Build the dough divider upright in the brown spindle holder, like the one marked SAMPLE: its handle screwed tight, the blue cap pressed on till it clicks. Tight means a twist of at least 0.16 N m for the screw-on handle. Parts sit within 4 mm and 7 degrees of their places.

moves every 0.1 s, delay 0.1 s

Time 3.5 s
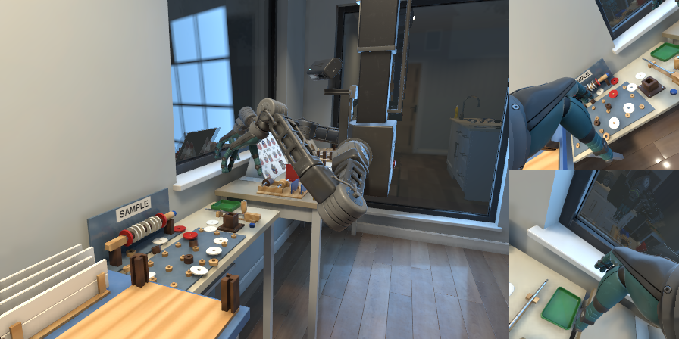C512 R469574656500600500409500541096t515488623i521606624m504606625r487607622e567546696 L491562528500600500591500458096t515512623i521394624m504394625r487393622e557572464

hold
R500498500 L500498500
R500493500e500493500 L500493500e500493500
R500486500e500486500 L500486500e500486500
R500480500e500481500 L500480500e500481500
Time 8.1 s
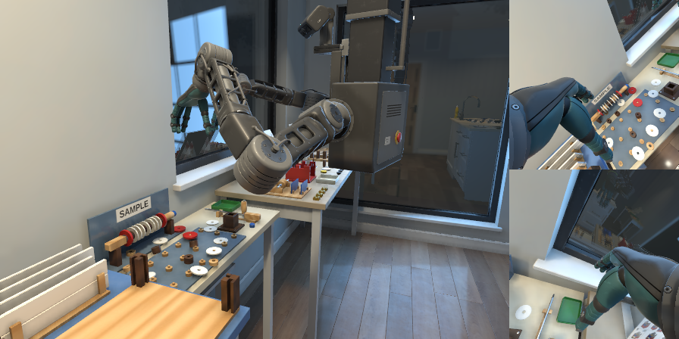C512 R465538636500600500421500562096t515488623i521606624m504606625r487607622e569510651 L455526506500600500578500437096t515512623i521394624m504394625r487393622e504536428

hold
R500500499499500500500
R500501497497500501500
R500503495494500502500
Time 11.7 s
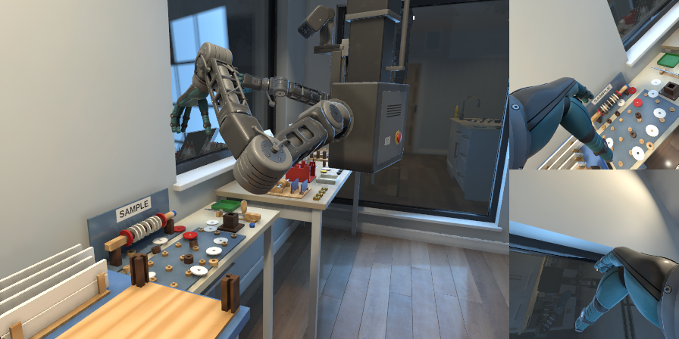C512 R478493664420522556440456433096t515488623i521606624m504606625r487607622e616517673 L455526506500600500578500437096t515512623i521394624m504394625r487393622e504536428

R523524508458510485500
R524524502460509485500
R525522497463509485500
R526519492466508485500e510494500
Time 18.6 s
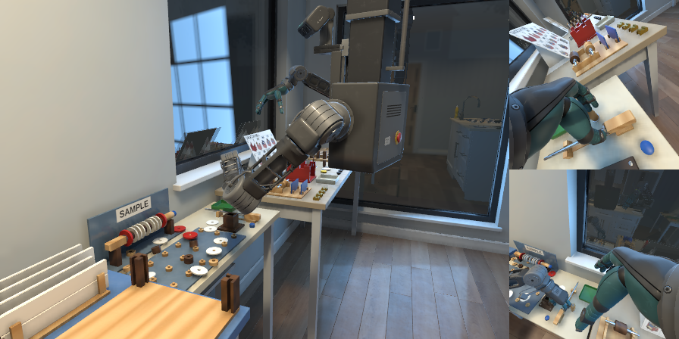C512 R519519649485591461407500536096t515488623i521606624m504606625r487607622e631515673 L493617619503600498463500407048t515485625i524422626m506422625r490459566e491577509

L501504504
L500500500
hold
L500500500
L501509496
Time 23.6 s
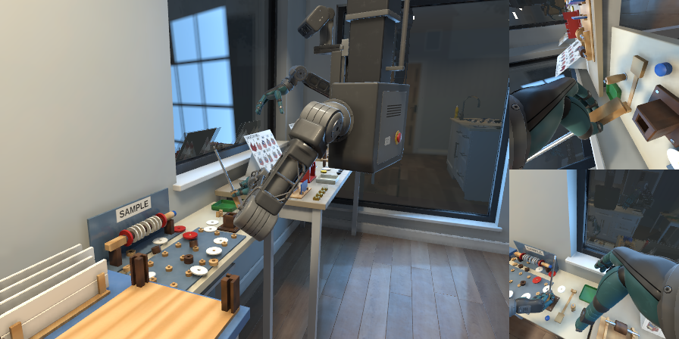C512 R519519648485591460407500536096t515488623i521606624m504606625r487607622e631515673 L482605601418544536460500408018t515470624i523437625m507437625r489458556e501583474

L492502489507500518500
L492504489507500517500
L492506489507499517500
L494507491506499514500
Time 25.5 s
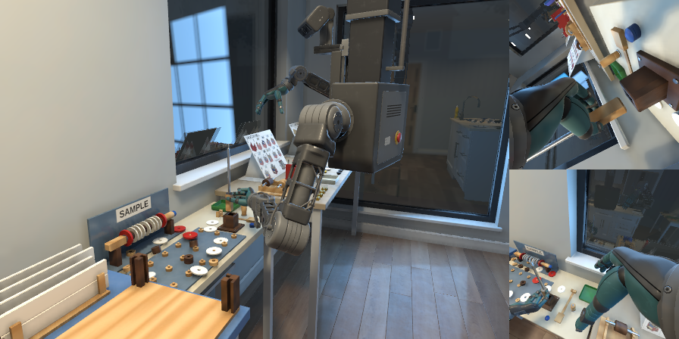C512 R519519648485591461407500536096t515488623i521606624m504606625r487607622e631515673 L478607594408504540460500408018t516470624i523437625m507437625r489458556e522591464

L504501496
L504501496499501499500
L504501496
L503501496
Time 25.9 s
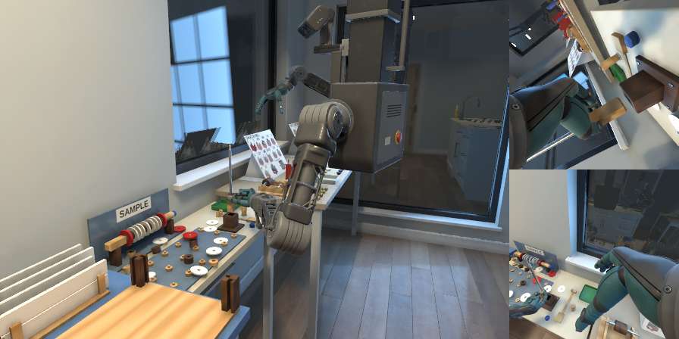C512 R519519648485591461407500536096t515488623i521606624m504606625r487607622e631515673 L480608592409505541459500409018t516470624i523437625m507437625r489458556e523590463

L504501496
L504501497
L504501496
L504501496
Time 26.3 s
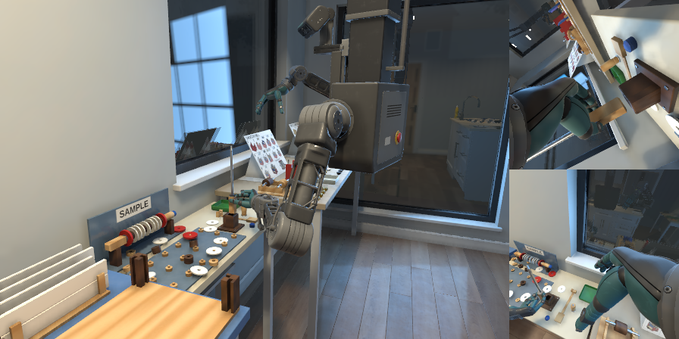C512 R519519648485591461407500536096t515488623i521606624m504606625r487607622e631515673 L481608591409505541459500409018t516470624i523437625m507437625r489458556e524589461

L504502496
L503503497500501499500
L501504499
L500505500500500500500
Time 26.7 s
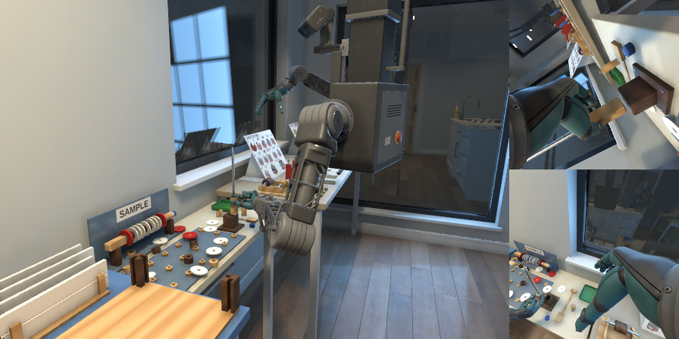C512 R519519648485591461407500536096t515488623i521606624m504606625r487607622e631515673 L483610589409506541458500409018t516470624i523437625m507437625r489458556e525589459

L500506500
L501506500
L500505500
L500507499
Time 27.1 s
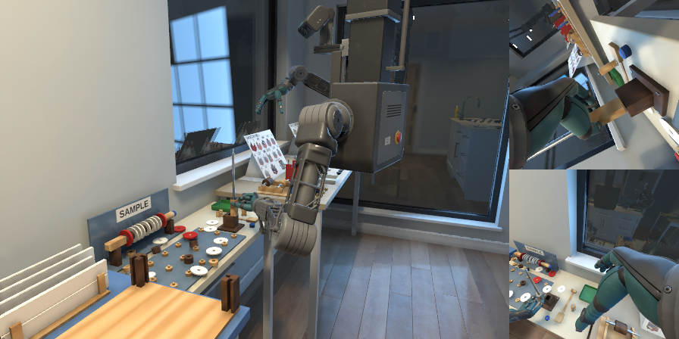C512 R519519648485591461407500536096t515488623i521606624m504606625r487607622e631515673 L483611589409506541459500409018t515470624i523437625m507437625r489458556e526589459

L500509499
L501499500
hold
hold
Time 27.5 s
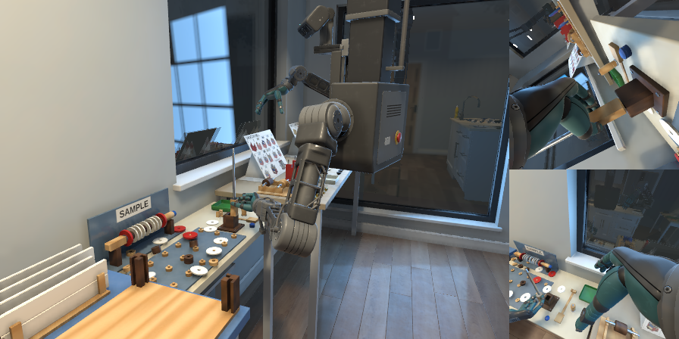C512 R519519648485591461407500536096t515488623i521606624m504606625r487607622e631515673 L483611589409506541459500409018t515470624i523437625m507437625r489458556e526590460

L499500500
hold
hold
hold
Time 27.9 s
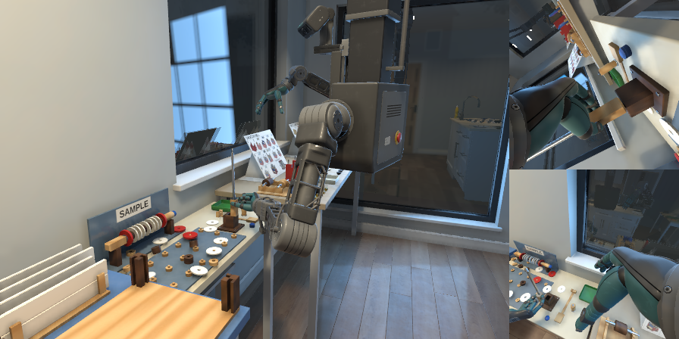C512 R519519648485591461407500536096t515488623i521606624m504606625r487607622e631515673 L483611589409506541459500409018t515470624i523437625m507437625r489458556e526590460

L500501500
L500502500m498518491r500499500
hold
L500502499
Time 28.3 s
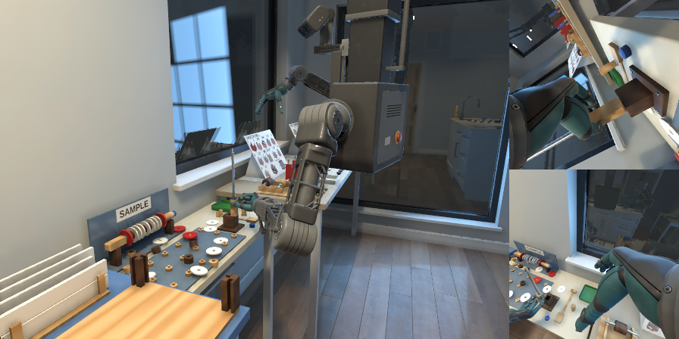C512 R519519648485591461407500536096t515488623i521606624m504606625r487607622e631515673 L483611589409506541459500409018t514470624i523437625m507437625r489457556e526590460

hold
hold
L500502499500501500500
L500502499500503500500
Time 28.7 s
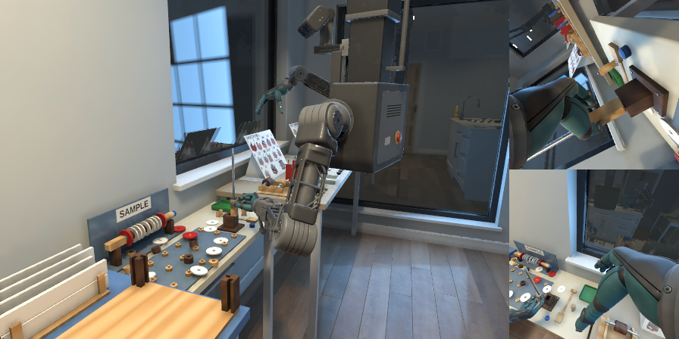C512 R519519648485591461407500536096t515488623i521606624m504606625r487607622e631515673 L483611589409506541459500409018t514470624i523437625m507437625r489457556e526590460

L499502499500504500500
hold
hold
hold
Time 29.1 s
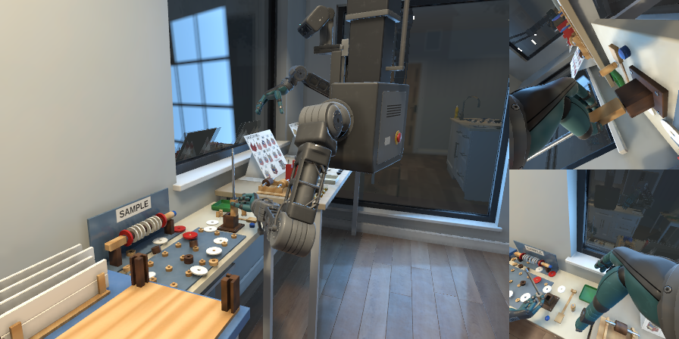C512 R519519648485591461407500536096t515488623i521606624m504606625r487607622e631515673 L483612589411505545455500411018t514470624i523437625m507437625r489457556e525589458

L500502500499501500500
L500502499500503500500
L500502499500505499500
Lt507466485m499518492
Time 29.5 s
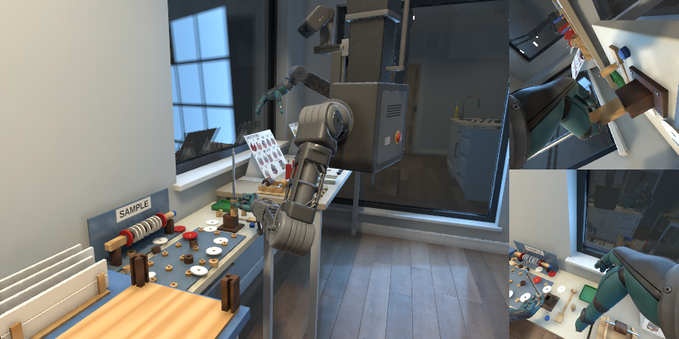C512 R519519648485591461407500536096t515488623i521606624m504606625r487607622e631515673 L483612589412505547453500412018t514470624i523437625m506437625r489457556e524588458

hold
hold
hold
L500502500500499500500
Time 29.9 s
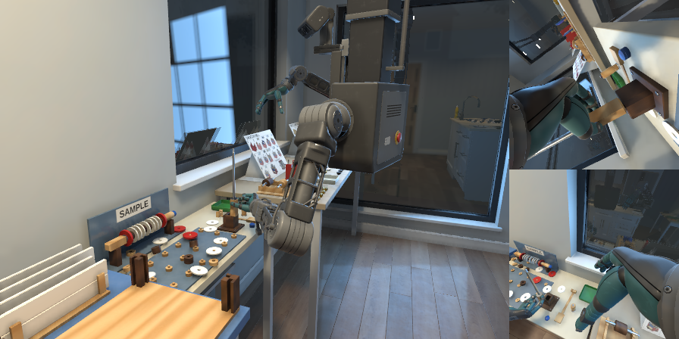C512 R519519648485591461407500536096t515488623i521606624m504606625r487607622e631515673 L483612589413506549451500413018t514470624i523438625m507437625r489457556e523587457

L501503500500494500500
L502503501500491500500
L501503501499491499500
L500502500499493499500
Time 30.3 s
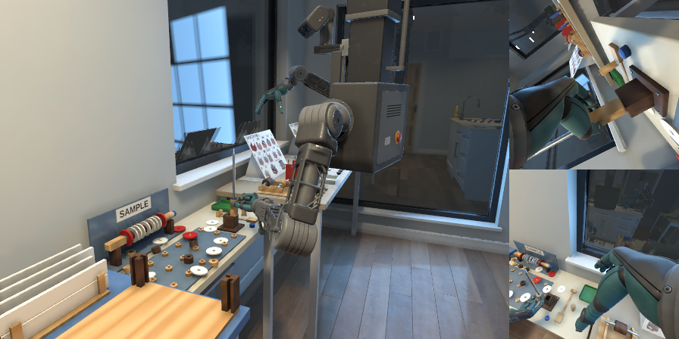C512 R519519648485591461407500536096t515488623i521606624m504606625r487607622e631515673 L483611589409505541459500409018t515470624i523438625m507437625r489457556e526589459

L501503500
hold
hold
hold
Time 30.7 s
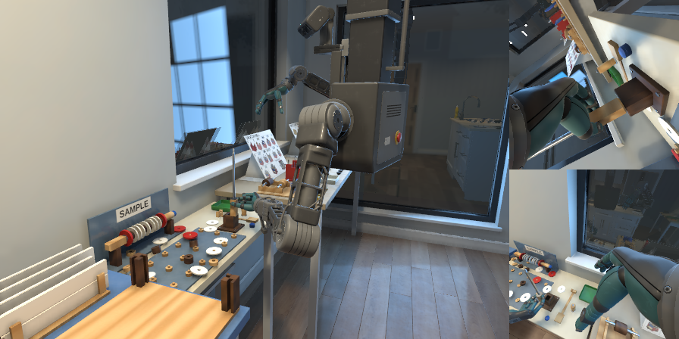C512 R519519648485591461407500536096t515488623i521606624m504606625r487607622e631515673 L483611590407505537463500407018t515470624i523437625m507437625r489457556e529591461

L500502499500497499500
L500503499500495499500
L501503500
hold
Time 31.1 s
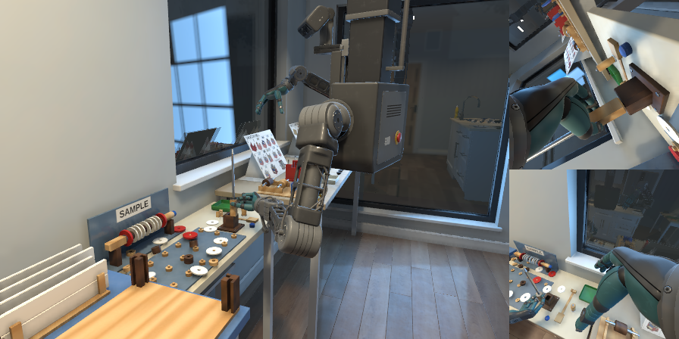C512 R519519648485591461407500536096t515488623i521606624m504606625r487607622e631515673 L483611590406506533467501406018t515470624i523437625m507437625r489457556e530592462

hold
L501503499499501500500
L501502499499506500500
L500502497500510500500
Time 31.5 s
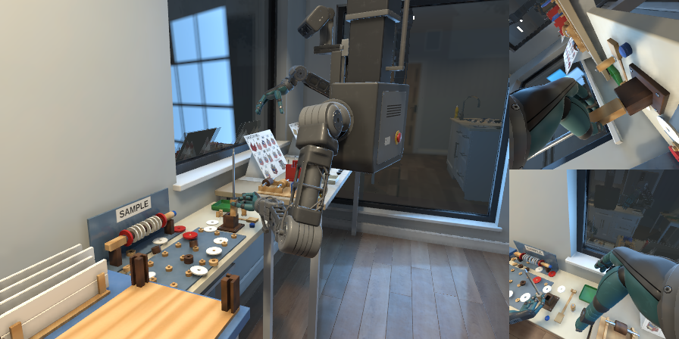C512 R519519648485591461407500536096t515488623i521606624m504606625r487607622e631515673 L483611590406505535465500406018t515470624i523438625m507437625r489457556e530592462

L499502497500512499500
L500502498500511499500t507466485i498518493m498519491
L500502498500509500500
L501502499500506500500
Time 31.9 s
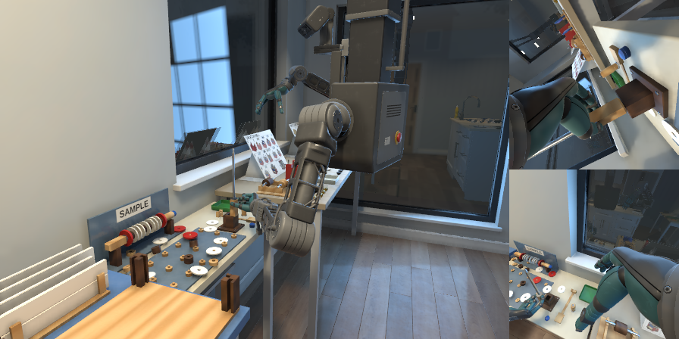C512 R519519648485591461407500536096t515488623i521606624m504606625r487607622e631515673 L483611589413506549451500413018t515470624i523438625m508437625r489457556e525588458

hold
L501503500
L501503500500501499500
hold
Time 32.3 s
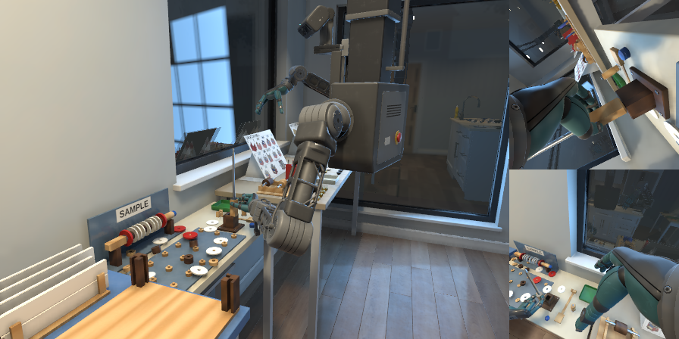C512 R519519648485591461407500536096t515488623i521606624m504606625r487607622e631515673 L483611589415505552448500415018t515470624i523438625m508437625r489457556e523587456

hold
hold
L501502500499502500500
L501502500499504500500
L500503499500504499500
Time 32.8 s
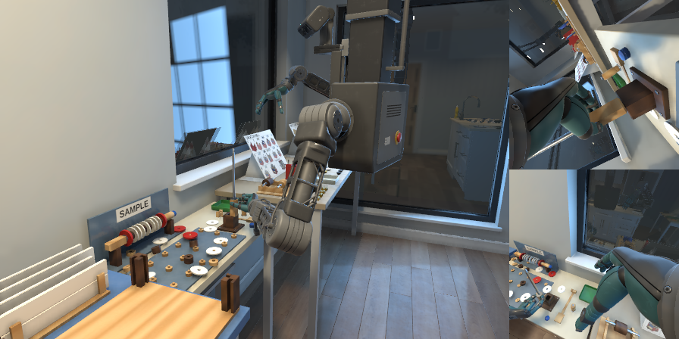C512 R519519648485591461407500536096t515488623i521606624m504606625r487607622e631515673 L483611589416505553447500415018t515470624i523438625m508437625r489457556e522586456

hold
L501502500
hold
hold
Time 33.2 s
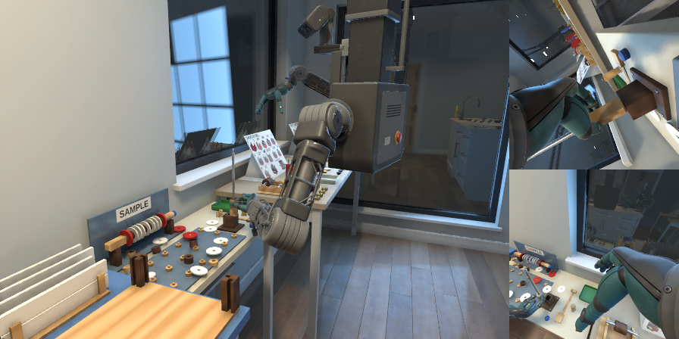C512 R519519648485591461407500536096t515488623i521606624m504606625r487607622e631515673 L482612589417506556444500417018t515470624i523438625m508437625r489457556e520585455

hold
L502503501500495500500
L502503501500488500500
L503503502500484499500
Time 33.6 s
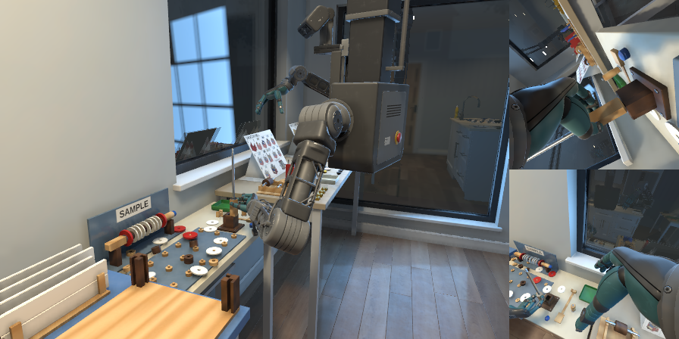C512 R519519648485591461407500536096t515488623i521606624m504606625r487607622e631515673 L482611589416505554446500416018t516470624i523438625m508437625r489457556e522586456

L502503502499482499500
L501503501499485499500
L501503500500490499500
L501503499500495499500
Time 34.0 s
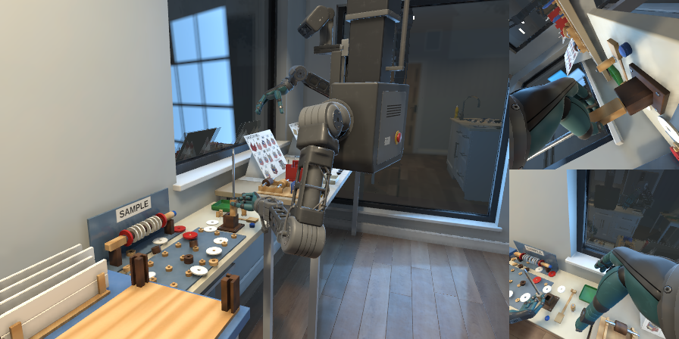C512 R519519648485591461407500536096t515488623i521606624m504606625r487607622e631515673 L483611590406505533467500406018t515470624i523438625m508437625r489457556e533593463

hold
hold
hold
L501503499500498499500
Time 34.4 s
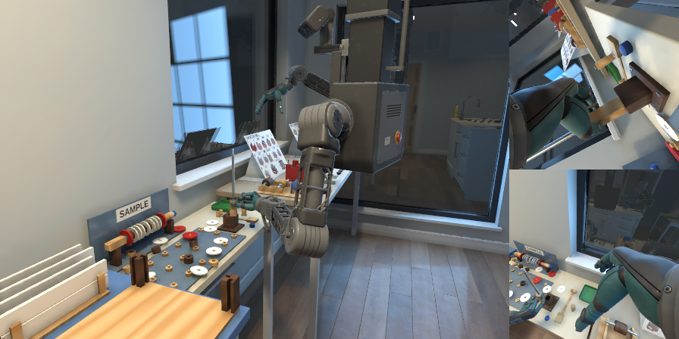C512 R519519648485591461407500536096t515488623i521606624m504606625r487607622e631515673 L482611590405505529471500404018t516470624i523438625m508437625r489457556e535594464

L501503500499496499500
L502503501499496499500
hold
hold
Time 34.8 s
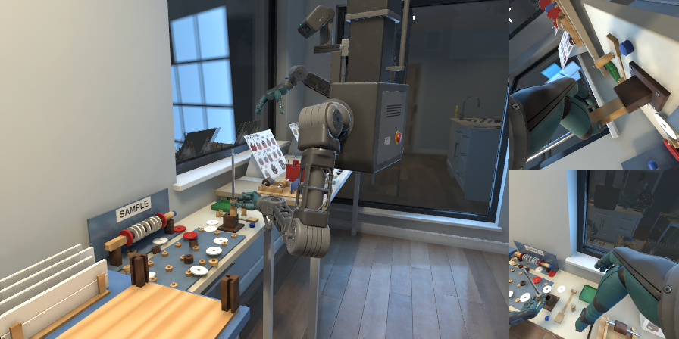C512 R519519648485591461407500536096t515488623i521606624m504606625r487607622e631515673 L482611590403506525475500403018t516470624i523438625m508438625r489457556e537595466

L501498499500500500500
L501495499
L501493499
L500492500
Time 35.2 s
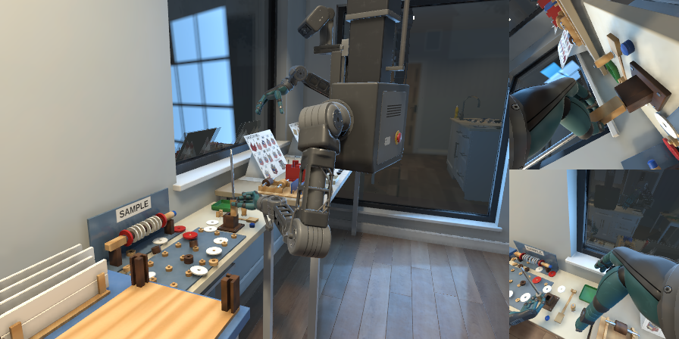C512 R519519648485591461407500536096t515488623i521606624m504606625r487607622e631515673 L483610590403506525475500403018t519471624i523437625m508439625r489457556e537595466

L500494500
hold
Lt500465484
hold
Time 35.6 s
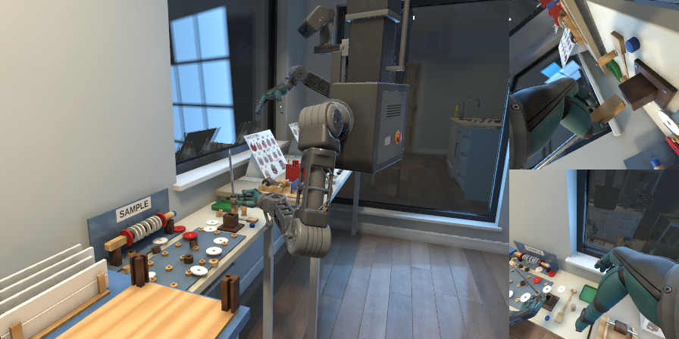C512 R519519648485591461407500536096t515488623i521606624m504606625r487607622e631515673 L483608589403506525475500403017t520471624i523437625m508439624r489457556e537595465

hold
hold
hold
L500501500t499465485i498517494m497516492
hold
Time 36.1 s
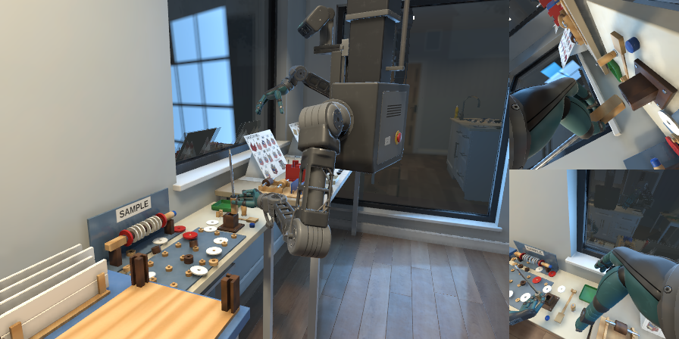C512 R519519648485591461407500536096t515488623i521606624m504606625r487607622e631515673 L483608589403506525475500403017t520471624i523437625m507439624r489457556e537595465

hold
Lm501513494
hold
L498500501499501500500
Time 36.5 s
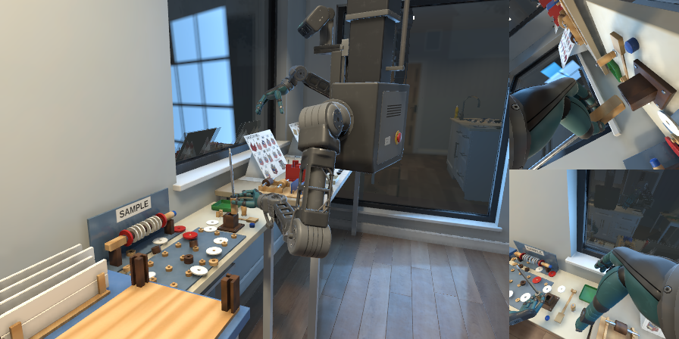C512 R519519648485591461407500536096t515488623i521606624m504606625r487607622e631515673 L483608589403506525475500403018t518470624i524437626m505439625r489457556e537595465

L497500503497504501500t499465485m500515493
L494501507494507502500
L492503510492509503500
L492503510492510503500
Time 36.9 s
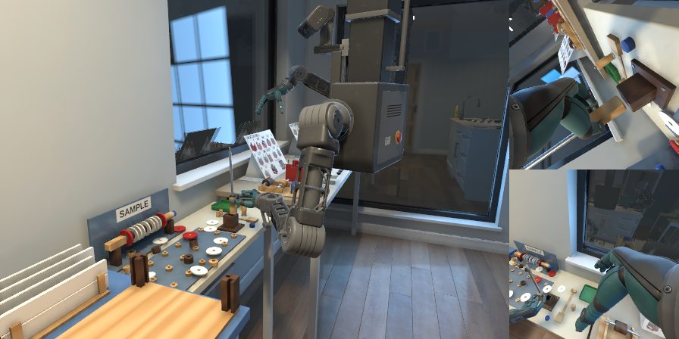C512 R519519648485591461407500536096t515488623i521606624m504606625r487607622e631515673 L481609592405506531468494405018t517470624i524437625m506438625r489457556e533594465

L494502508493508503500
L497502505495505502500
hold
Lt500466485i498517494m499517492
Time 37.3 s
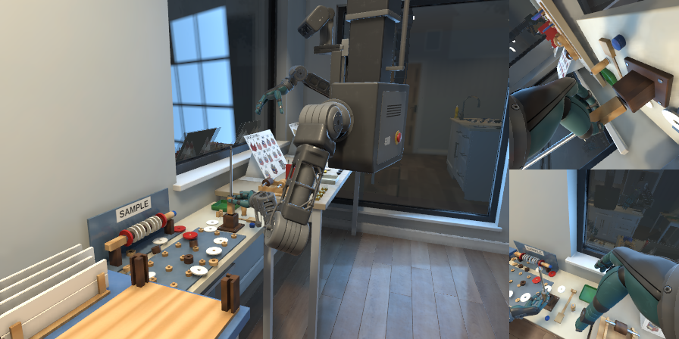C512 R519519648485591461407500536096t515488623i521606624m504606625r487607622e631515673 L479610595409505540460484410018t517470624i524437625m506438625r489457556e522591465

hold
hold
L499498500501500500500i497515495m500516492
L499496499503500500500
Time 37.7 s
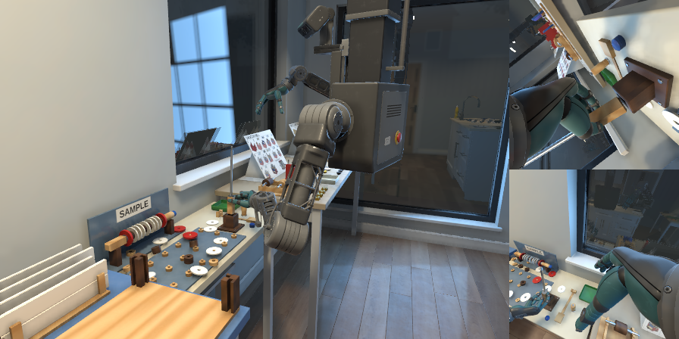C512 R519519648485591461407500536096t515488623i521606624m504606625r487607622e631515673 L479610595409505540459484410018t515470624i526438625m504438625r489457556e522591465

L500497499506501500500
L499500500507501499500
L499502500506501499500
L499501499505501500500
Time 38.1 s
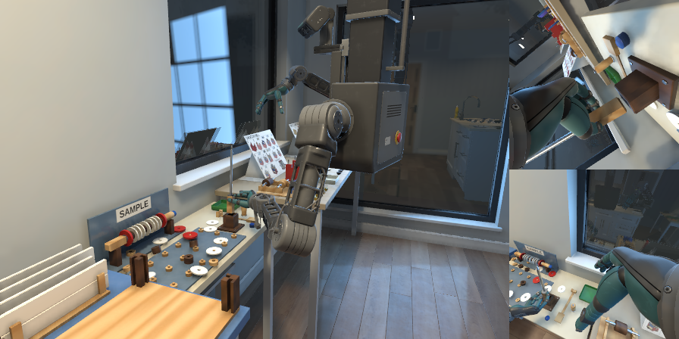C512 R519519648485591461407500536096t515488623i521606624m504606625r487607622e631515673 L479609595409503542458492409018t515470624i526437626m504437625r489457556e527592465

hold
Li496516494
hold
hold
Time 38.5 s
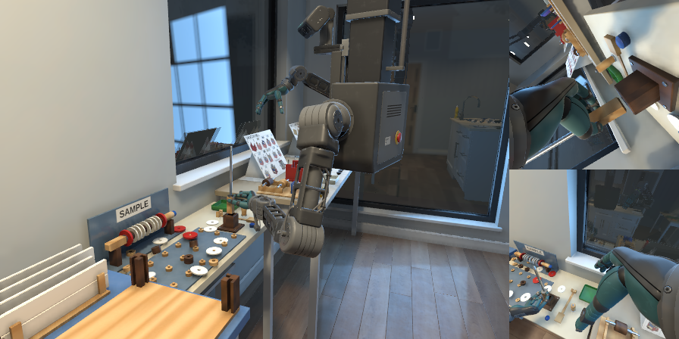C512 R519519648485591461407500536096t515488623i521606624m504606625r487607622e631515673 L479610594409502542458495410018t515470624i525437626m504437625r489457556e532594465

hold
L500501500502501499500i497517493
L500504500503502498500
L500506500502501498500
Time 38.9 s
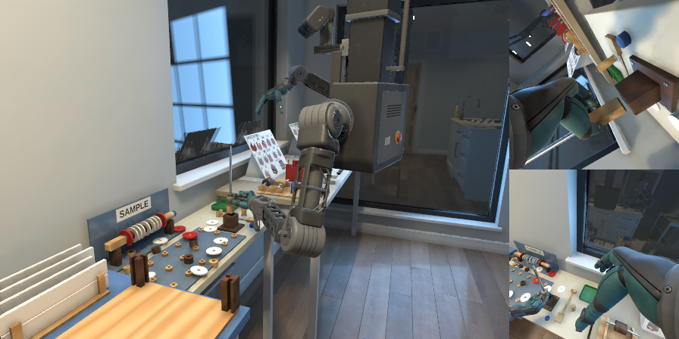C512 R519519648485591461407500536096t515488623i521606624m504606625r487607622e631515673 L479610595410502543457497410018t514470624i525438625m504437625r489457556e533594466

L500506500e512503503
L499505499501500500500
L500506499
L500507499
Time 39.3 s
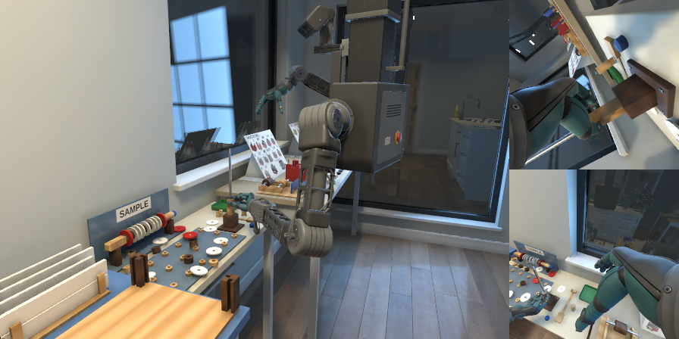C512 R519519648485591461407500536096t515488623i521606624m504606625r487607622e631515673 L479612595410502544456500410018t514470624i525438625m504437625r489457556e538595467

L500508499
L500499499
L500498498t505467486i496518493m502518491
hold
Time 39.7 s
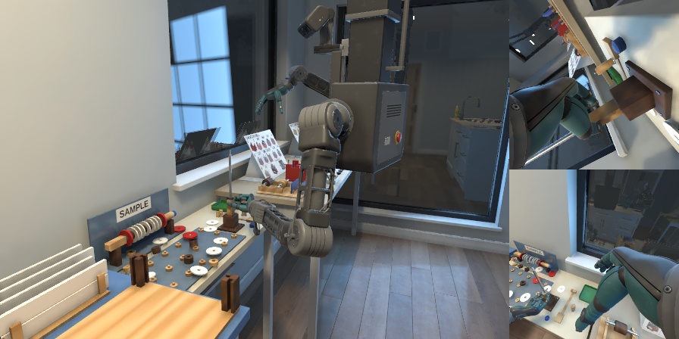C512 R519519648485591461407500536096t515488623i521606624m504606625r487607622e631515673 L479613595410502544456500410018t514470624i525437625m504437625r489457556e538595467

L499500499
hold
hold
L500502499
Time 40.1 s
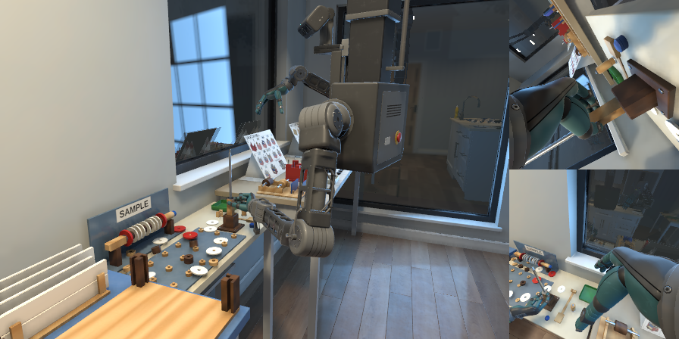C512 R519519648485591461407500536096t515488623i521606624m504606625r487607622e631515673 L479612595410502544456500410018t515470624i525437625m508437625r489457556e539596467

L500504499
L500506499
L500507498
L501509498e500500500
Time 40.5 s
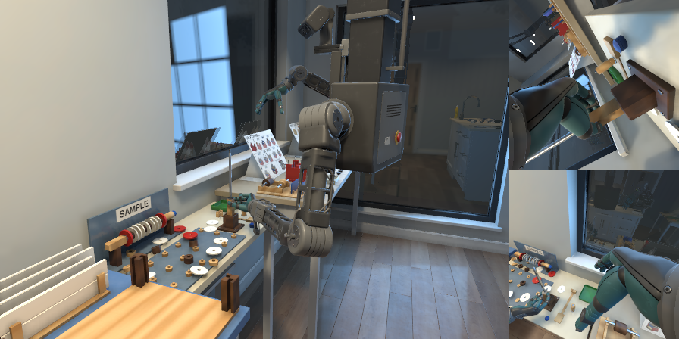C512 R519519649485591461407500536096t515488623i521606624m504606625r487607622e631515673 L479614595410502544456500410018t515470624i525437625m508437625r489457556e538595467

L500506500
L500506500
L499505499
L500506499
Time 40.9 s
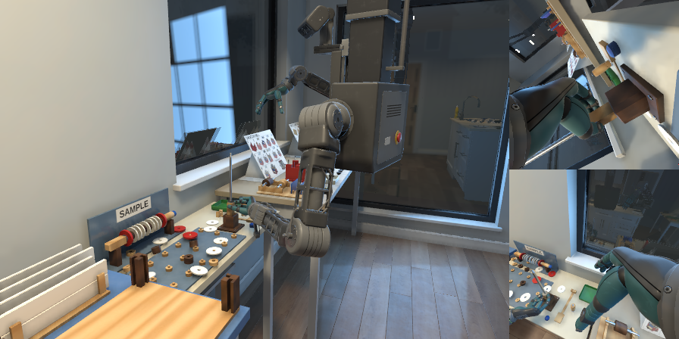C512 R519519648485591461407500536096t515488623i521606624m504606625r487607622e631515673 L479617595410502544456499410018t515470624i525437625m508437625r489457556e536595467

L500506500
L500506500
L500505499
L500505499
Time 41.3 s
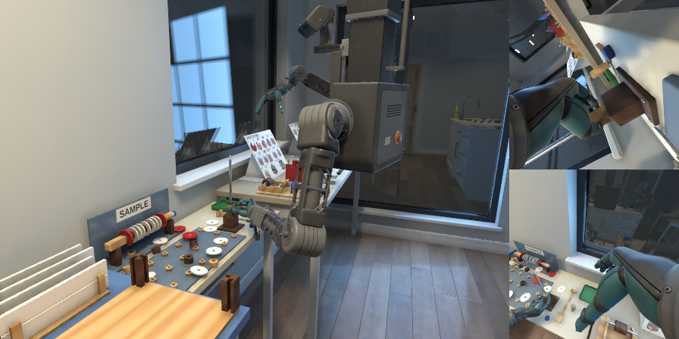C512 R519519648485591461407500536096t515488623i521606624m504606625r487607622e631515673 L479619595410502544456499410018t515470624i525437625m508437625r489457556e533595467

L500506499t504466485i496519493
L500506499
L500505499
L500504499
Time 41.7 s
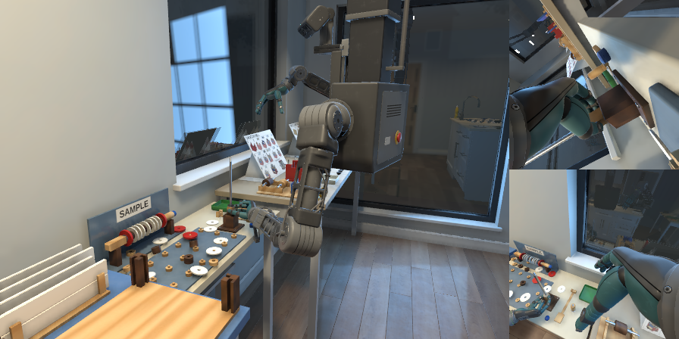C512 R519519648485591461407500536096t515488623i521606624m504606625r487607622e631515673 L479621595410502544456499410018t516470624i525437625m508437625r489457556e531594467

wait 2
Lt504468487i496518493
Lt502484495i498509497m498508496
Lt500501500i501500500m500500501
Lt500502500i501498500m500498500
Lt500504500i500496500m501496500
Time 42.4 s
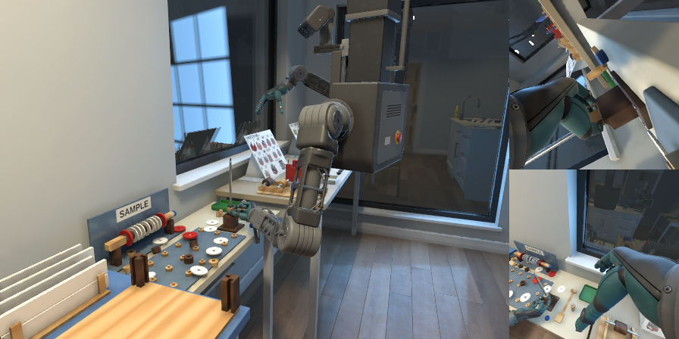C512 R519519648485591461407500536096t515488623i521606624m504606625r487607622e631515673 L479622595410502544456499410020t515471624i525436626m507436625r489457556e531594467

Lt500511499i500489499m500489499r500501503
L501500499t500513500i499485499m499485499r500502506
L509498496t500509500i499489499m498487499r501503507
L518496492i499496500m499496500r501502506
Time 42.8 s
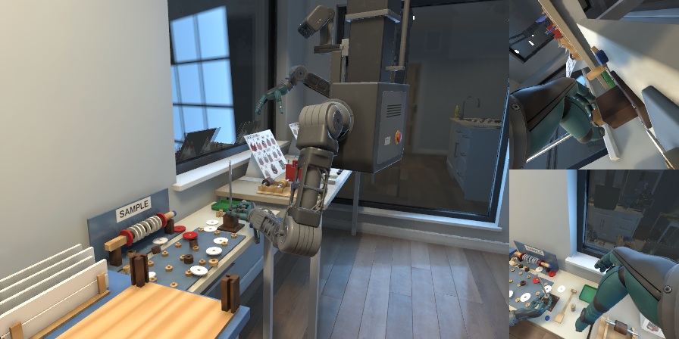C512 R519519648485591461407500536096t515488623i521606624m504606625r487607622e631515673 L479622594410502544456499410040t516481624i525426625m508425625r489458559e531594467

L526496488i499501500m500502500r500501504
L530495486t500499500m500503501
L535493484r500500502
L541492481r500500501e525491478
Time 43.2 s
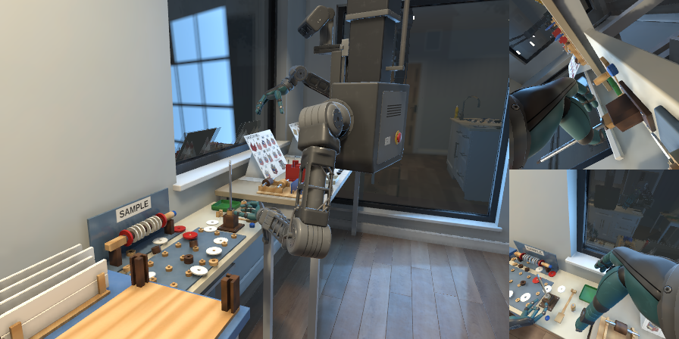C512 R519519648485591461407500536096t515488623i521606624m504606625r487607622e631515673 L489620590410503544456499410047t515484624i524422625m507422625r490460565e537593461

L545492479m500501500
L546492479
L545491480i500501501
L544491480
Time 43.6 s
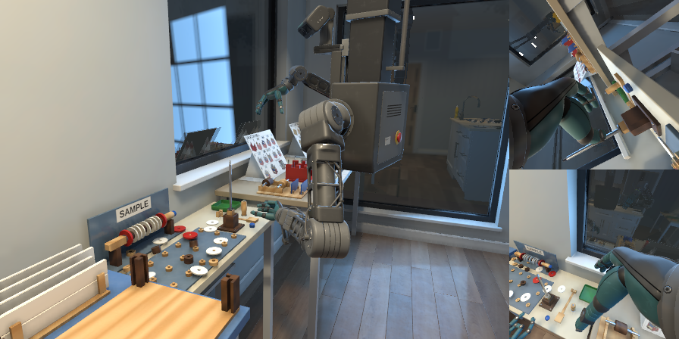C512 R519519648485591460407500536096t515488623i521606624m504606625r487607622e631515673 L508617580410503544456499410046t515483624i524422625m507423625r490460566e546588451

L545492479500500500500
L545492479
L545492479
L544492480e514485485
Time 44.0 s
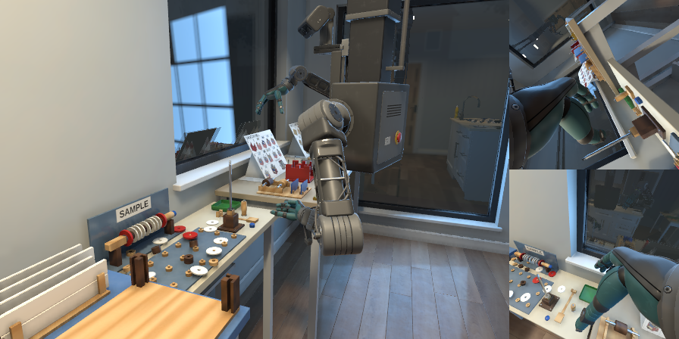C512 R519519648485591460407500536096t515488623i521606624m504606625r487607622e631515673 L527613571410503544456499410045t515483624i524423626m507423625r490460566e552581442

L544491480
L542492481
L533494484
L523496489
